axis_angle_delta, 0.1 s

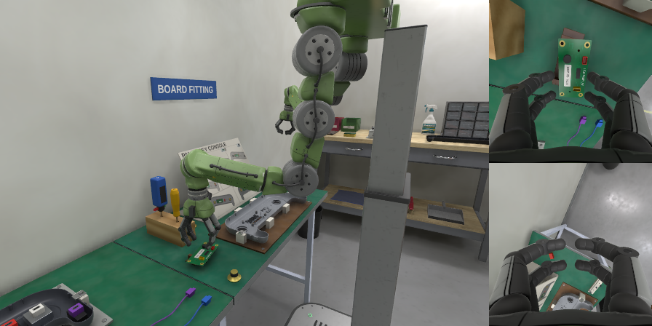R 508 -607 279, 21 -7 -98, -88 -45 -15, 12, tips 18 -14 131, 18 14 130, -18 14 130, -18 -14 130. L 376 352 67, 0 0 -100, -97 -24 0, 49, tips 18 33 146, 18 -32 147, -18 -32 147, -18 32 147. Base. Camera -146 925 519, 51 -82 -25, -85 -52 -1

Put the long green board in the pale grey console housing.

right position: 0.0 0.0 0.0; rotation: 0.35 0.94 -0.02 0.1; gripper: 1.1; thumb: 0.0 0.0 0.0; index: 0.0 0.0 0.0; middle: 0.0 0.0 0.0; ring: 0.0 0.0 0.0
left position: 0.0 -0.1 -0.4; rotation: -0.35 -0.54 -0.76 0.3; gripper: 4.9; thumb: 0.0 0.0 0.0; index: 0.0 0.0 0.0; middle: 0.0 0.0 0.0; ring: 0.0 0.0 0.0
base: 0.0 0.0 0.0
